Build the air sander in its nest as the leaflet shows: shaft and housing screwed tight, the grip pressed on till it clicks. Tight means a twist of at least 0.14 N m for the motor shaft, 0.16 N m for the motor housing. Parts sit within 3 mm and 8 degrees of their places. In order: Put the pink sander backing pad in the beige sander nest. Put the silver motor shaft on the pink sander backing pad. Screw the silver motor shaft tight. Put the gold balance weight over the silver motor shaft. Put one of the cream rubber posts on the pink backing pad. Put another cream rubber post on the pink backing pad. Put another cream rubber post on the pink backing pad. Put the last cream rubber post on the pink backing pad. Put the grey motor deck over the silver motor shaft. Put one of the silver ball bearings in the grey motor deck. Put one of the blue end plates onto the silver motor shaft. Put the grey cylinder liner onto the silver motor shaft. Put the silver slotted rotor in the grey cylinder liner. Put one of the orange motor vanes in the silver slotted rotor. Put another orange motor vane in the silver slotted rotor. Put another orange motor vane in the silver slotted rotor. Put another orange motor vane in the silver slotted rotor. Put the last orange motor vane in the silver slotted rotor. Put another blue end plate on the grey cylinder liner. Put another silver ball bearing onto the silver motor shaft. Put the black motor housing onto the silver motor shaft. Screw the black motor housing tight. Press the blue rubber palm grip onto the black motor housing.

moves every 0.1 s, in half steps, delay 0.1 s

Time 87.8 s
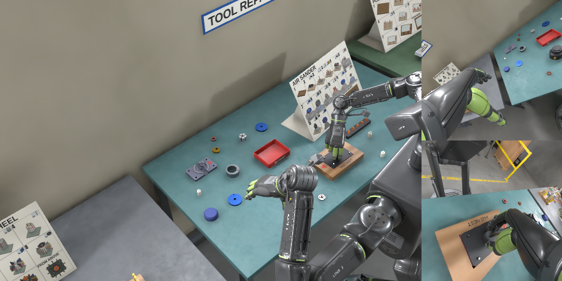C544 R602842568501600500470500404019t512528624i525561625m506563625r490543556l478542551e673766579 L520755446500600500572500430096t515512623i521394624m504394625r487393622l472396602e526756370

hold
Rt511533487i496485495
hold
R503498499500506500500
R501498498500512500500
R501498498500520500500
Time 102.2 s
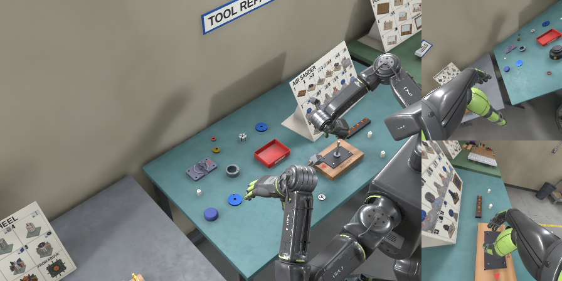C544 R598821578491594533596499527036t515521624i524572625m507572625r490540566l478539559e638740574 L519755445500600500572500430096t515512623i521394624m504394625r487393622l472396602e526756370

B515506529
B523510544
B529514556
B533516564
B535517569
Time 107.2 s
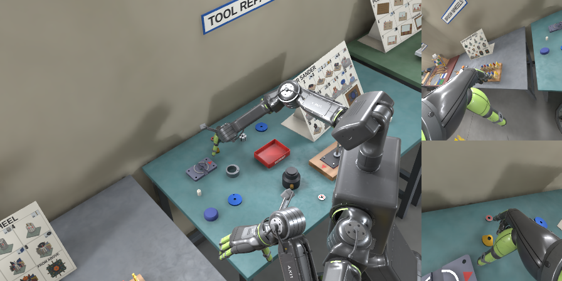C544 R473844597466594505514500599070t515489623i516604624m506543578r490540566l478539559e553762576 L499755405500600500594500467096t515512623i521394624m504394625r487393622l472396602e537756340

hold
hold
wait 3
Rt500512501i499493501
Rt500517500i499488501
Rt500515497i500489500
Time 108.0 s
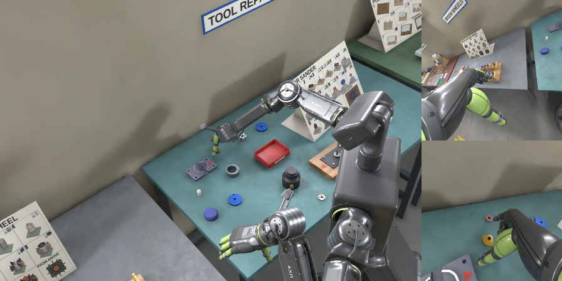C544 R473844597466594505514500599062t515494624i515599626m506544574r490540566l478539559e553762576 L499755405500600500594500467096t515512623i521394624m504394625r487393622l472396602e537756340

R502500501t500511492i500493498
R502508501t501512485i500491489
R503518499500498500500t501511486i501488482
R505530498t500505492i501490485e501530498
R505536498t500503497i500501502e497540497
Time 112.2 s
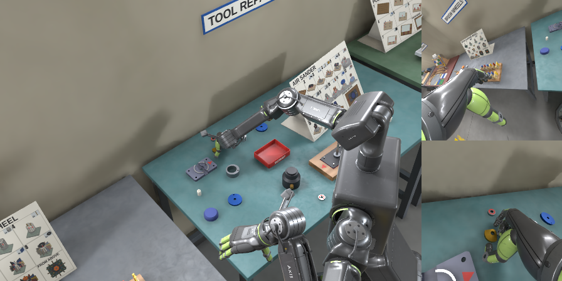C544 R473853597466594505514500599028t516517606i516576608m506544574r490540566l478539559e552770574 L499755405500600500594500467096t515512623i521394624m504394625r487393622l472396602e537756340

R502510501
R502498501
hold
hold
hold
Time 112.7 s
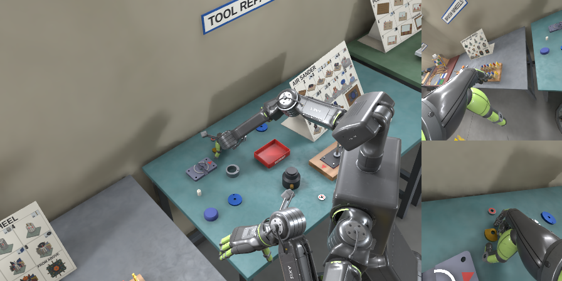C544 R473854597466594505514500599028t516517606i516576608m506544574r490540566l478539559e552770574 L499755405500600500594500467096t515512623i521394624m504394625r487393622l472396602e537756340

R504498499
hold
R502496501
R502486501
R502476501
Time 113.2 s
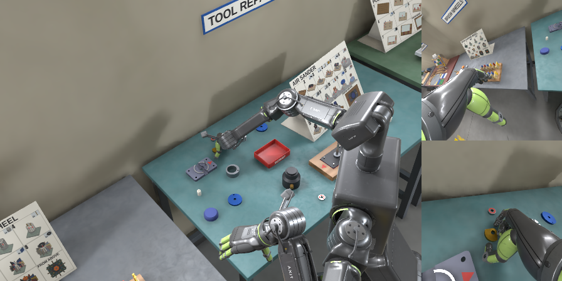C544 R473854597466594505514500599028t516517606i516576608m506544574r490540566l478539559e552770574 L499755405500600500594500467096t515512623i521394624m504394625r487393622l472396602e537756340

R504472499501498503500
R506474500
R504482499500498500500
hold
R502498501
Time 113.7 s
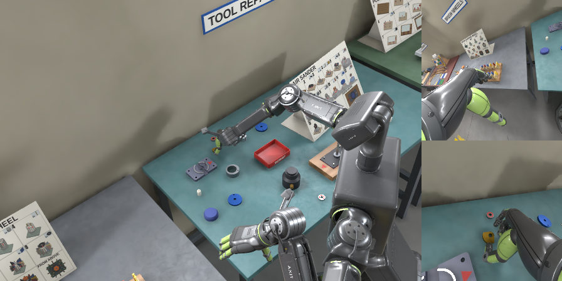C544 R474848597465594505513500599028t516517606i516576608m506544574r490540566l478539559e554766576 L499755405500600500594500467096t515512623i521394624m504394625r487393622l472396602e537756340

hold
R502500501
R502504501
R502508501
R502510501
R502510501
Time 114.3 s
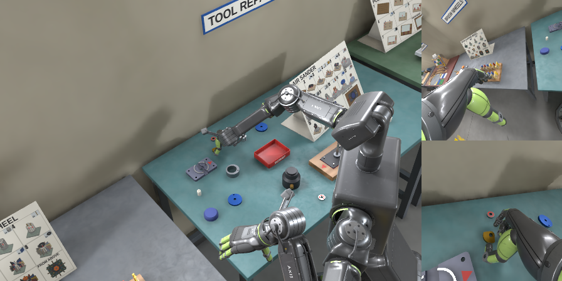C544 R473850597466594505513500599028t516517606i516576608m506544574r490540566l478539559e553767576 L499755405500600500594500467096t515512623i521394624m504394625r487393622l472396602e537756340

R502510501
R502508501
R502508501
R502508501
R502510501
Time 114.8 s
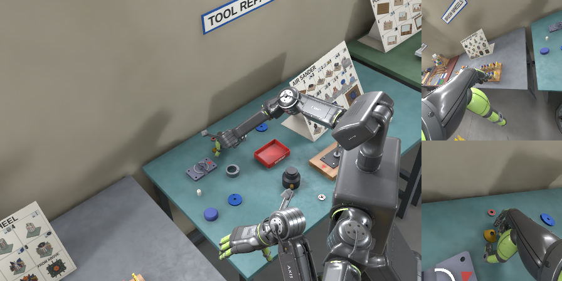C544 R473853597466594505513500599028t516517606i516576608m506544574r490540566l478539559e553769575 L499755405500600500594500467096t515512623i521394624m504394625r487393622l472396602e537756340

R502510501
R502510501
R502498501
hold
hold
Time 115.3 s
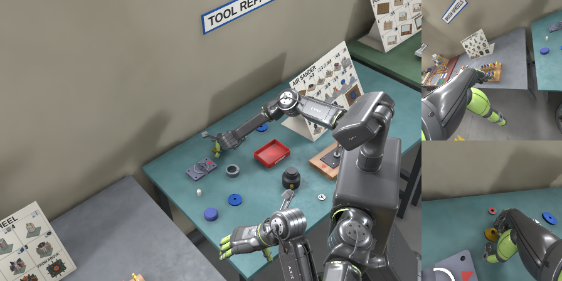C544 R473854597466594504512500599027t516517606i516576608m506544574r490540566l478539559e552770574 L499755405500600500594500467096t515512623i521394624m504394625r487393622l472396602e537756340

hold
hold
hold
R504488501
R504476499
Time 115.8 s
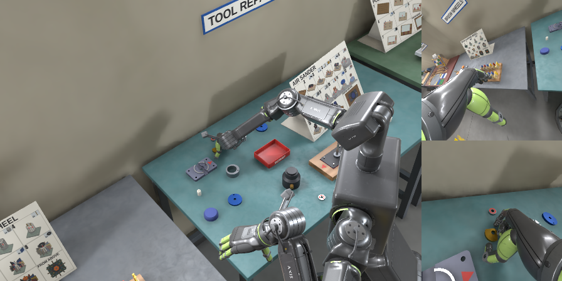C544 R473854597466594504513500599028t516517606i516576608m506544574r490540566l478539559e552770574 L499755405500600500594500467096t515512623i521394624m504394625r487393622l472396602e537756340

R503470499
R503472499499502497500
hold
R502494501500500500500
hold
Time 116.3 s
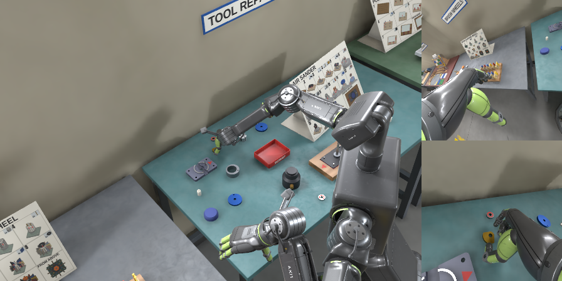C544 R473848597467594504514500599028t516517606i516576608m506544574r490540566l478539559e553767576 L499755405500600500594500467096t515512623i521394624m504394625r487393622l472396602e537756340

hold
hold
R502502501
R502508501
R503510499
R503510499500498500500
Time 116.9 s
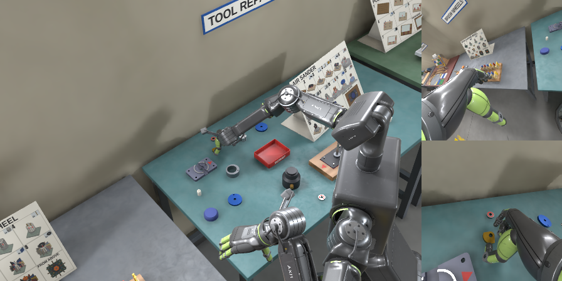C544 R473850597466594505513500599028t516517606i516576608m506544574r490540566l478539559e553768575 L499755405500600500594500467096t515512623i521394624m504394625r487393622l472396602e537756340

R502510501
R502510501
R502508501
R502508501
R502510501
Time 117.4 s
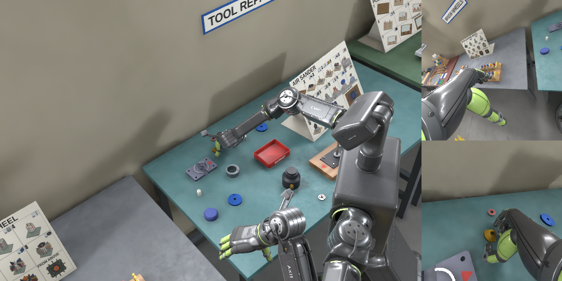C544 R473853597466594504513500599028t516517606i516576608m506544574r490540566l478539559e553770575 L499755405500600500594500467096t515512623i521394624m504394625r487393622l472396602e537756340

R502510501
R502510501
R502498501
hold
R501498503
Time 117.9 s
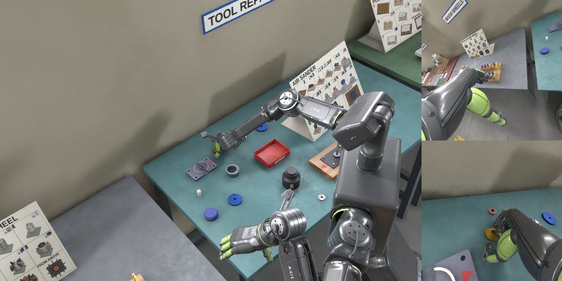C544 R473854597466594504512500599027t516517606i516576608m506544574r490540566l478539559e552770574 L499755405500600500594500467096t515512623i521394624m504394625r487393622l472396602e537756340

hold
hold
hold
Rt501505500i501495500
hold
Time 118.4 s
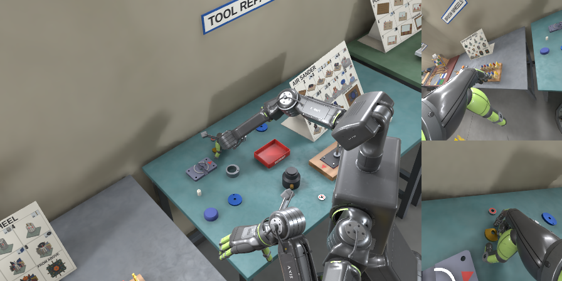C544 R473854597466594504513500599028t516517606i516576608m506544574r490540566l478539559e552770574 L499755405500600500594500467096t515512623i521394624m504394625r487393622l472396602e537756340

Rt500504500i500495500
Rt500502500i500495500
Ri501495500
Rt500501500i501495500
Rt500496500i501495500
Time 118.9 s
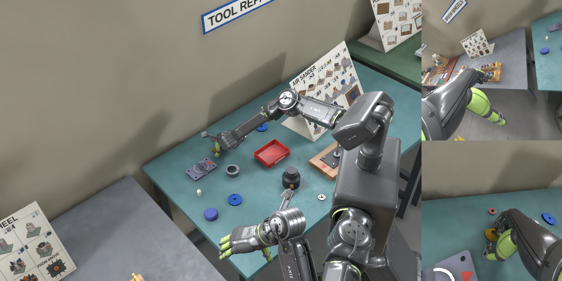C544 R473854597466594504513500599018t517523606i517568608m506544574r490540566l478539559e552770574 L499755405500600500594500467096t515512623i521394624m504394625r487393622l472396602e537756340

Rt500501499i500499499
R502500501t500505499i500498499m500500497r500501498l501500498
Rt500508498i500497498r500500497
Rm500500497r500500497l501500497
Rt501506499i501494498m500500497r500500497
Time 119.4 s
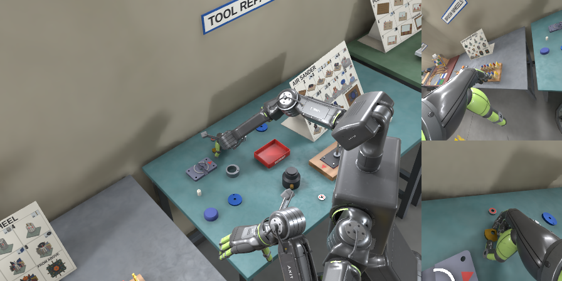C544 R473854597466594504513500599016t517524606i517567607m506544572r490540564l479539558e552770574 L499755405500600500594500467096t515512623i521394624m504394625r487393622l472396602e537756340

Ri501493498m500500497r500500497l500500498
R502494501t500505499m500500497r500500497l500500498
R504480499500504500500m500500497r500500497l500501498
R509464499499512502500t500503498i501495498m500500497r500501497l500501498
R525446494499524502500t500502499i501496499m500500497l500501498
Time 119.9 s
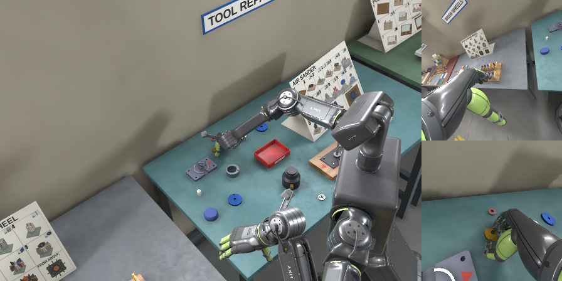C544 R473852597466594505515500599015t517525607i517567608m506544567r490540559l479540554e553768575 L499755405500600500594500467096t515512623i521394624m504394625r487393622l472396602e537756340

R545438488500538500500t500501499m500500499r499502499
R564436482500550500500t500502499r499501501l500500501
R579442479500560500500i501495498r500501501l500500501
R589450476500568500500t500503498i501494497r500501500
R593458478498574499500t500504498m500501499r500501498l500501499
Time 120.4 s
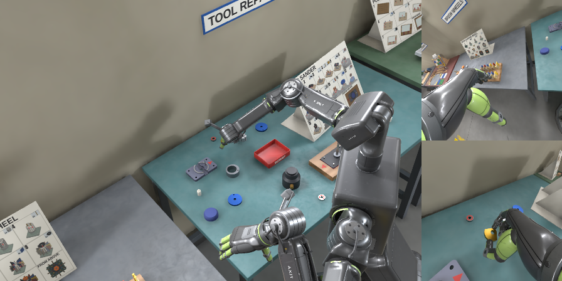C544 R489836594471594519555500584016t517525607i518567608m506544565r490542559l478541553e557760579 L499755405500600500594500467096t515512623i521394624m504394625r487393622l472396602e537756340

R593466478498574499500i501493497m500501498l500501498
R588470478498574499500t500505498e512490508
R586474480498574499500e509480505 Le497500501
R584476479498576499500m500500499r500501499e513470507
R583480481499576497500e521480512
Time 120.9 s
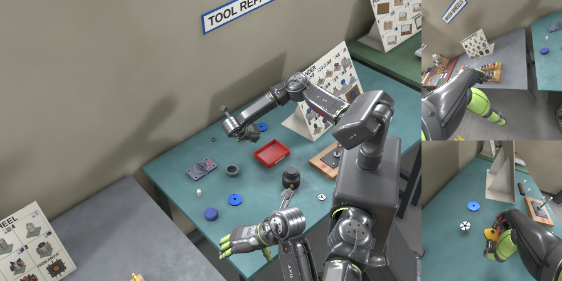C544 R513828588489594533595501530016t517525607i518567608m506545563r490543557l478542551e561755582 L499756405500600500594500467096t515512623i521394624m504394625r487393622l472396602e537756340

R581478482498574499500e529488519
R583484483498574499500e539484522 Le500500500
R583484483498576499500e553484525
R582486485498576499500
R582486485498576499500
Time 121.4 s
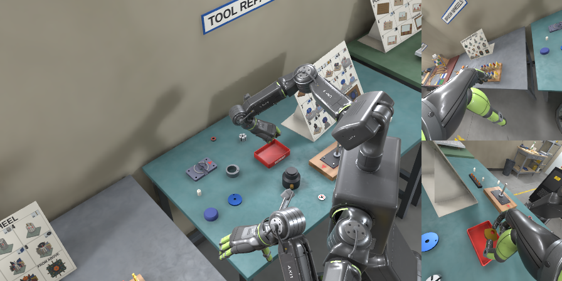C544 R535824583512594532592501462016t517525607i518567608m506545563r490543556l478542551e574752588 L499755405500600500594500467096t515512623i521394624m504394625r487393622l472396602e536756340

R582486485498576499500
R584488485498574499500
R586490484498574499500
R589490483498574499500
R591492483500574500500t500504498i501494498
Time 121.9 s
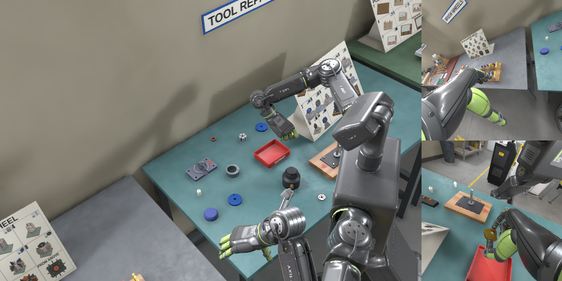C544 R558820579530594516547500412016t517525607i518567608m506545563r490543556l478542551e603755595 L499755405500600500594500467096t515512623i521394624m504394625r487393622l472396602e536756340

R595492485500574500500
R600494482498574499500t499502499i500496499
R602496481498572499500t499501499m500500502r500499502l501499501
R607498479498570499500m500499503l501499502
R607502479500566500500m500499503r500499503
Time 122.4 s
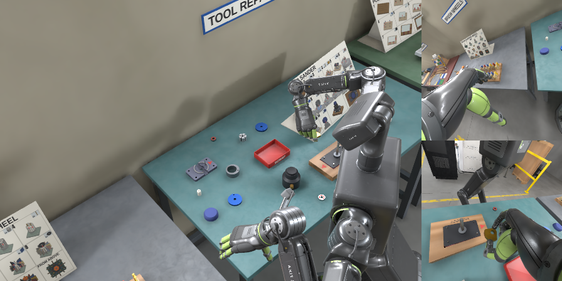C544 R585819573533594493480500402016t517525607i517567608m506545564r490543557l478541552e646768583 L499755406500600500594500467096t515512623i521394624m504394625r487393622l472396602e536756340

R591508482500552500500t500502499i501495498
R569512486499538497500t500503499r499500500e577508426
R541518491499524497500i501494497m500501499r500500498l500500499e541496455
R518518498500512500500t500504498m500501498r500501498l500501498
R504512499t500503498i501495498r500501498
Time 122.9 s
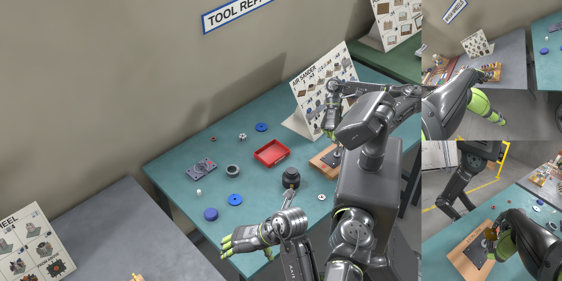C544 R604822569528594481444500417016t517525607i517567608m506544565r490542558l478541553e666772566 L500755405500600500594500467096t515512623i521394624m504394625r487393622l472396602e537756340

hold
Rm500500499
Rt500501499i500496499m500500501r500500501l500500501
Rr500499502l501499502
Rm500499502
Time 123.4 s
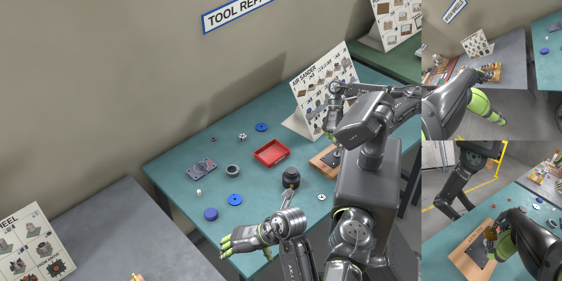C544 R604823569527594481444500417016t517525607i517567608m506545564r490543557l478542552e666772566 L500755405500600500594500467096t515512623i521394624m504394625r487393622l472396602e537756340

R496498501m500499502
R494498500
hold
hold
hold
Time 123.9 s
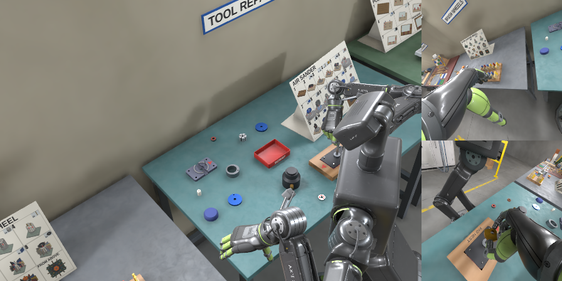C544 R603823569528594481444500417016t517525607i517567608m506544567r490542559l479541553e666772566 L500755405500600500594500467096t515512623i521394624m504394625r487393622l472396602e537756340

R497498501498502499500
R495496502494506498500
R494498504494508498500
R497504503
R500506500
R500504500
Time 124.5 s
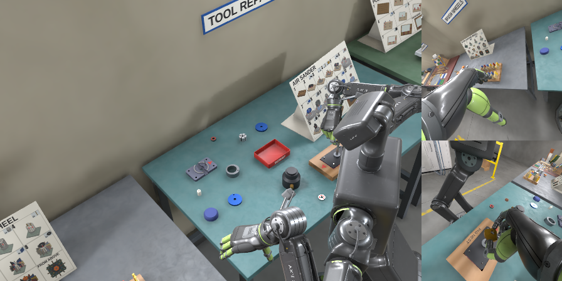C544 R603824569528593477440498420016t517525607i517567608m506544567r490542559l479541553e665771567 L500755405500600500594500467096t515512623i521394624m504394625r487393622l472396602e537756340

R500502500
R498504499
R498504499
R500504500
R500504500
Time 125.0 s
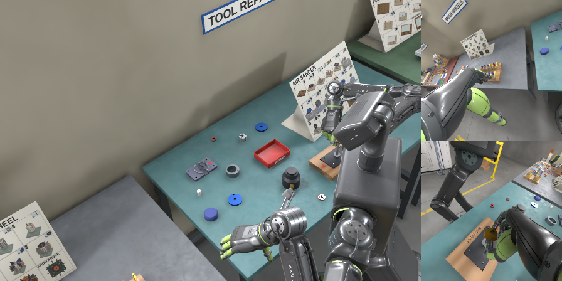C544 R603825569528593477441498420016t517525607i517567608m506544567r490542559l479541553e665771567 L500755405500600500594500467096t515512623i521394624m504394625r487393622l472396602e537756340

R498504499
hold
hold
hold
R500500500
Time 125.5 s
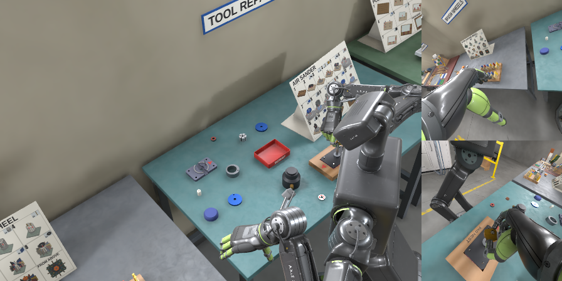C544 R603826569528593477441498420016t517525607i517567608m506544567r490542559l479541553e665771567 L500755405500600500594500467096t515512623i521394624m504394625r487393622l472396602e537756340

hold
R497504501
R497508501
R500510500
R500510500
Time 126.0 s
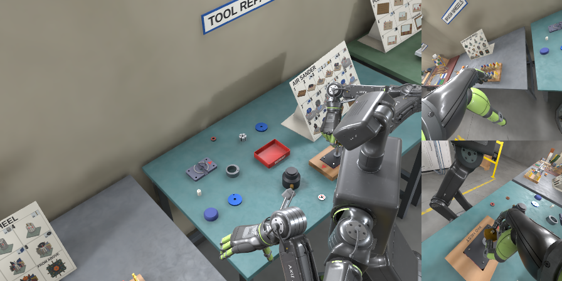C544 R603828569528593477441498420016t517525607i517567608m506544567r490542559l479541553e665771567 L500755405500600500594500467096t515512623i521394624m504394625r487393622l472396602e537756340

R498510499
R498508499e501508498
R500508500
R500510500
R498510499
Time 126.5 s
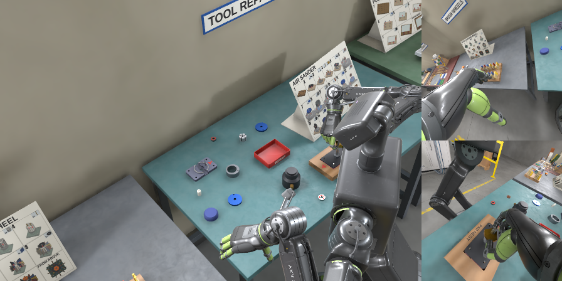C544 R603831569528593477440498420016t517525607i517567608m506544567r490542559l479541553e664772568 L500755405500600500594500467096t515512623i521394624m504394625r487393622l472396602e537756340

R498510499
R498510499
R498510499
R500510500
R500510500
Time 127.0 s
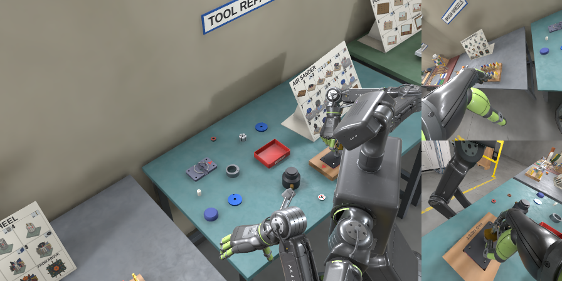C544 R603834569528593477441498420016t517525607i517567608m506544567r490542559l479541553e664772568 L500755405500600500594500467096t515512623i521394624m504394625r487393622l472396602e537756340

R498510499
R497510501
R497510501
R500508500
R500508500
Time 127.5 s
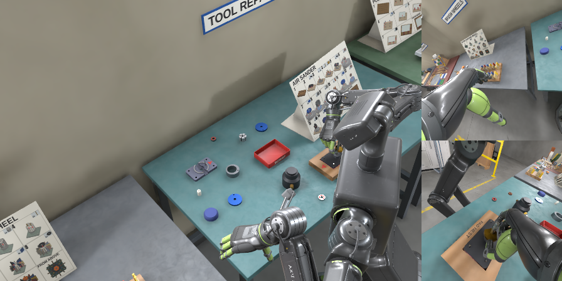C544 R603837569528593477441498420016t517525607i517567608m506544567r490542559l479541553e663772569 L500755405500600500594500467096t515512623i521394624m504394625r487393622l472396602e537756340

R498510499e501508498
R498510499
R500510500
R500510500
R498510499
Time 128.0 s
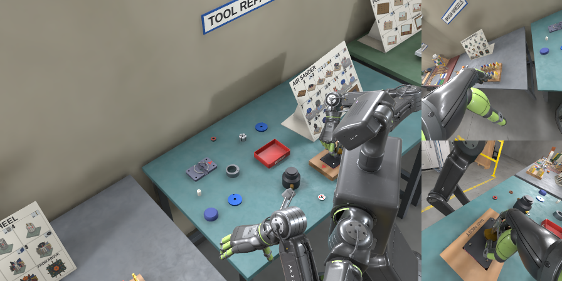C544 R603840569528593477440498420016t517525607i517567608m506544567r490542559l479541553e662773569 L500755405500600500594500467096t515512623i521394624m504394625r487393622l472396602e537756340

R498510499
R498510499
R500510500
R500506500
R498498499i501495498m500500501r500500501l500500501
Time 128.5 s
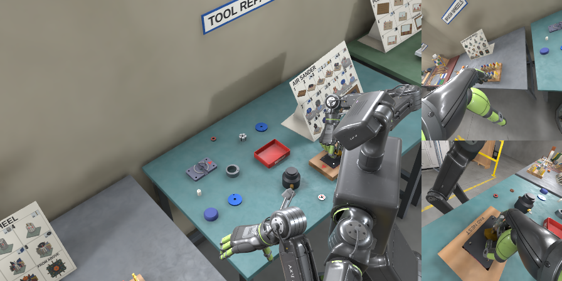C544 R603843569528593477440498420015t517525606i517567608m506544567r490542559l479541553e662773570 L500755405500600500594500467096t515512623i521394624m504394625r487393622l472396602e537756340

hold
R500498500t499502499m500500499
Rr500500499l500500499
hold
hold
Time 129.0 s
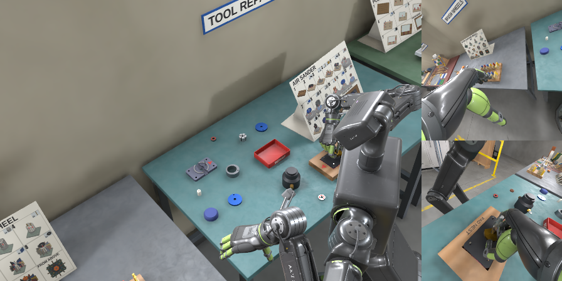C544 R603843569528593477441498420015t517525607i517567608m506544566r490542559l478541553e662773570 L500755405500600500594500467096t515512623i521394624m504394625r487393622l472396602e537756340

Ri501496498
Rt500501500i500499500
Rt500499500i500501500
Rt500496500i500503500
Rt499494500i499504500
Rt499493500i499508500m500500504r500499503l500499502
